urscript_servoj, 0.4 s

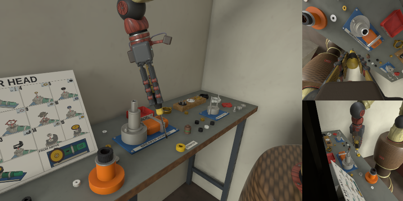R joints 7 9 29 93 -11 62 -29, 508 -109 200, -25 -14 -96, 47 -88 0, 31. Torso joints 262. Camera 212 401 411, 49 -80 -36, -85 -53 3
servoj([0.1305, 0.1624, 0.5129, 1.6202, -0.1938, 1.0846, -0.5119])
rq_move(195)
set_torso([0.262])

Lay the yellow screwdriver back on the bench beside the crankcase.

servoj([-0.0256, 0.0521, 0.6083, 1.8113, -0.5280, 0.8712, -0.8674])
rq_move(213)
